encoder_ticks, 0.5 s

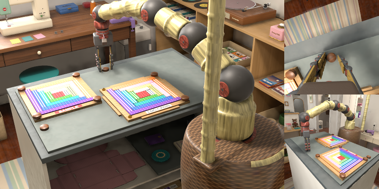R joints 2 61 8 41 0 70 25, 852 -25 35, 0 0 -100, -45 -89 0, 46. Torso joints 213. Base. Camera -697 990 920, 68 -54 -50, -64 -77 -3
2068,2746,2136,2513,2049,2843,2333,46,213,0,0,2048

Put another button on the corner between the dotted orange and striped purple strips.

2068,2746,2136,2514,2049,2842,2333,23,213,0,0,2048
